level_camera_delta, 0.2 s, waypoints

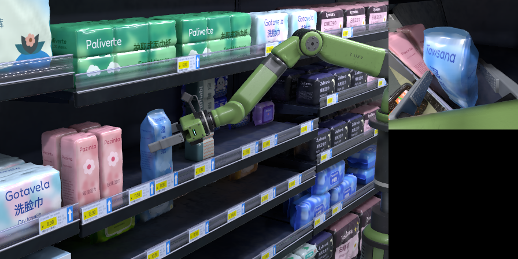R -108 450 1678, -94 34 -10, -10 0 99, 104. Camera 572, 0 24 97, 100 -1 0

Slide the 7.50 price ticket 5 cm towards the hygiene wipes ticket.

R515504501499505492500
